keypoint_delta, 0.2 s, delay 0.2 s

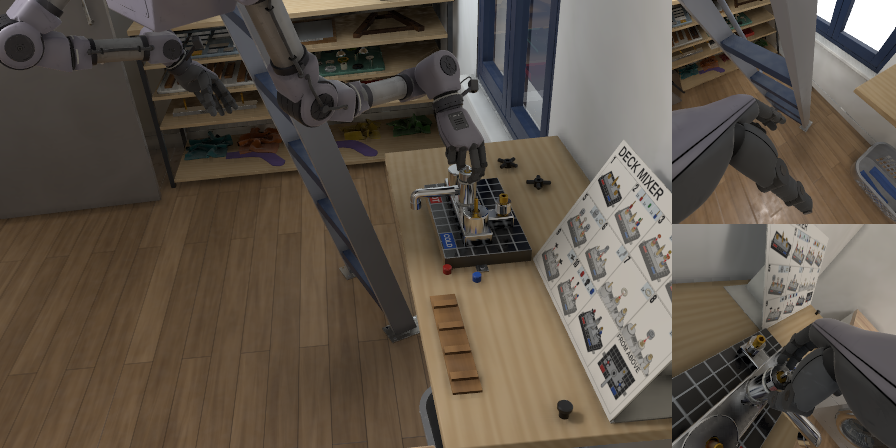R 215 724 1241, 0 100 0, 36 0 -93, 39, tips 14 19 124, 23 72 125, 5 73 125, -12 41 58, -27 39 53. L -347 649 1519, 39 84 -38, -20 -33 -92, 96, tips 15 12 123, 26 -105 124, 5 -106 125, -16 -106 122, -40 -102 103. Base. Camera 867, -5 56 83, 100 10 0

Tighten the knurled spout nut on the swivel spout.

R500500500496500503507500497t501501500i500502500m500501500r500499507l501498506 L500500500 B500500500
